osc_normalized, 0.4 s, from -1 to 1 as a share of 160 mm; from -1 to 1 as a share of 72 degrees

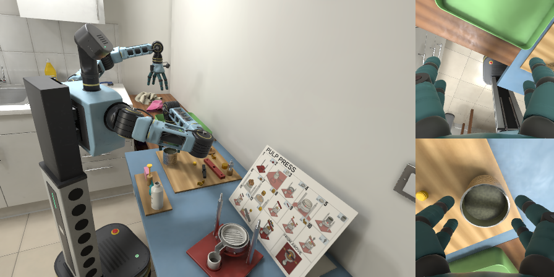R 365 -130 897, 0 0 -100, -60 80 0, 78, tips 18 -47 131, 19 47 131, -19 48 131, -19 -48 131. L 536 200 1132, 0 0 -100, 0 -100 0, 112, tips 19 66 131, 19 -66 131, -19 -66 131, -19 66 131. Base. Camera -354 -947 1508, 70 56 -45, 66 -75 10

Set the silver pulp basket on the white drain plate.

[0.003, -0.002, -0.093, 0.000, 0.000, 0.000, -0.15, 0.003, 0.044, 0.000, 0.000, -0.038, 0.000, 0.000, -0.037, 0.000, 0.000, 0.038, 0.000, 0.000, 0.000, 0.000, 0.000, 0.000, 0.000, -1.00, 0.000, 0.000, 0.000, 0.000, 0.000, 0.000, 0.000, 0.000, 0.000, 0.000, 0.000, 0.000, 0.000, 0.000, 0.000]
